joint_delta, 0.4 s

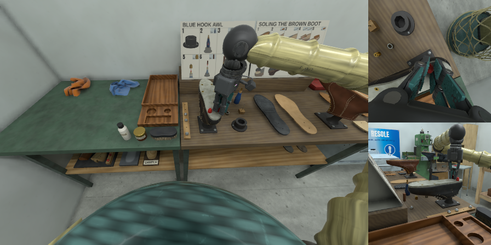R joints 106 44 97 127 110 97 -150, 528 -88 160, 0 0 -100, -82 58 0, 13. Torso joints 455. Camera 128 10 501, 66 9 -75, 13 -99 0

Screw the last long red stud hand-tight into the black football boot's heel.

R544503451500512468937487
